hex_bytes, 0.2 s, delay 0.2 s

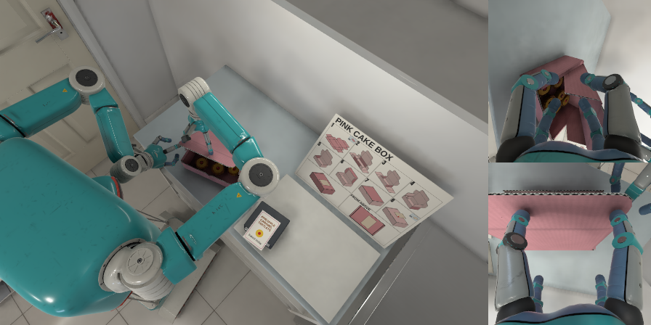R -130 818 480, 0 100 0, -33 0 94, 126, tips 0 -72 123, 72 0 123, 0 72 124, -73 0 123. L -256 894 464, 44 62 65, -41 -51 76, 44, tips 0 29 123, 29 0 123, 0 -29 123, -29 0 123. Base. Camera 1886, 0 91 42, 100 0 0

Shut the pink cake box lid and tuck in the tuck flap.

88576B8FD7F07E180200080080080080080080080080080080080080080B803871A6B861760A4F800800800800800800800800800800800800800800800
